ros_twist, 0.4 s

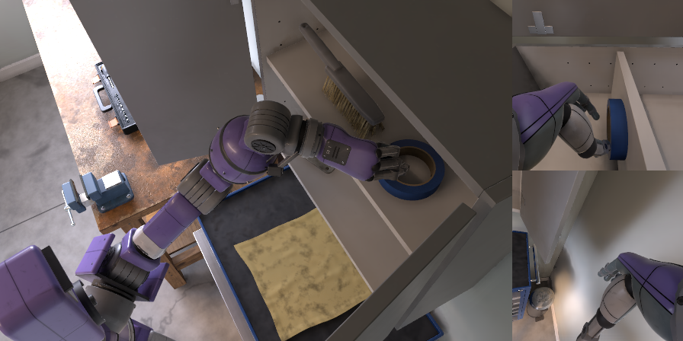R 362 -193 210, 0 0 -100, 100 0 0, 96, tips 15 -12 123, 21 106 124, 4 106 125, -13 107 122. L 586 424 336, 64 57 -51, -76 58 -31, 25, tips 15 -19 124, 15 -74 125, 6 -44 75, -10 -40 66. Camera 562 -25 1009, -24 46 -85, 94 31 -10

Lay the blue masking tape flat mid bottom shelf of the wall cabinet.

right_twist: {linear: {x: 0.000, y: 0.000, z: 0.000}, angular: {x: 0.00, y: 0.00, z: 0.00}}
right_gripper: {position: 0.096}
right_thumb: {thumb_x: 0.000, thumb_y: 0.000, thumb_z: 0.000}
right_index: {index_x: 0.000, index_y: 0.000, index_z: 0.000}
right_middle: {middle_x: 0.000, middle_y: 0.000, middle_z: 0.000}
right_ring: {ring_x: 0.000, ring_y: 0.000, ring_z: 0.000}
left_twist: {linear: {x: -0.018, y: 0.084, z: -0.027}, angular: {x: -0.06, y: 0.00, z: -0.20}}
left_gripper: {position: 0.025}
left_thumb: {thumb_x: 0.000, thumb_y: 0.000, thumb_z: 0.000}
left_index: {index_x: 0.000, index_y: 0.000, index_z: 0.000}
left_middle: {middle_x: 0.000, middle_y: 0.000, middle_z: 0.000}
left_ring: {ring_x: 0.000, ring_y: 0.000, ring_z: 0.000}
